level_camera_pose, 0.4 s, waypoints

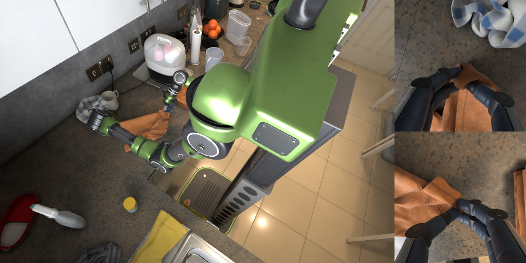R -87 939 744, -10 99 6, 62 1 79, 0, tips 0 -8 145, 12 3 146, -12 3 146. L -377 946 589, -13 99 8, 25 -5 97, 0, tips 0 8 145, 12 -6 147, -12 -4 147. Base. Camera 1903, 7 84 54, 100 -9 0
R478735436490599506562501579000t500500500i500500500m500500500 L406736397487599508525495597000t500500500i500500500m500500500 B500500500

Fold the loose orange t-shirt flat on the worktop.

R476738439492600504561501579000t500528482i500478487m500478487 L404740401488599507526496596000t500471482i500524487m500523487
